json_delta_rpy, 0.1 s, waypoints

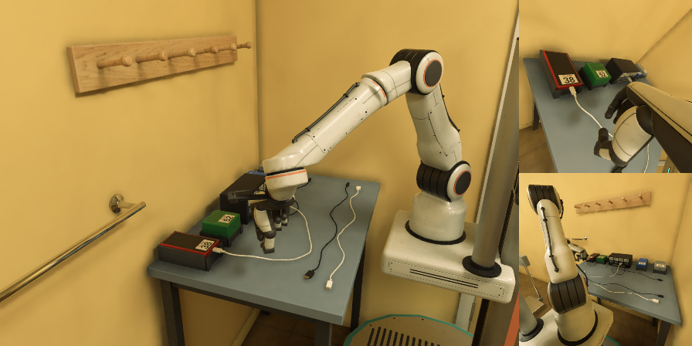R 461 371 77, 0 0 -100, 62 -79 0, 13, tips 25 42 155, 25 91 156, 9 61 105, -14 57 94, -31 55 85. Base. Camera 70 1157 620, 42 -83 -36, -89 -45 -2

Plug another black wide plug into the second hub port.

{"arm": {"position": {"x": -9.0, "y": -3.2, "z": 2.0}, "rotation": {"roll": -0.1, "pitch": 0.0, "yaw": 4.7}, "thumb": {"thumb_x": 0.1, "thumb_y": -0.1, "thumb_z": 0.0}, "index": {"index_x": 0.0, "index_y": 0.1, "index_z": -0.1}, "middle": {"middle_x": 0.0, "middle_y": 0.0, "middle_z": 0.1}, "little": {"little_x": 0.2, "little_y": -0.3, "little_z": -0.3}}, "base": {"forward": -0.2, "left": 0.2, "turn_left": 0.0}}
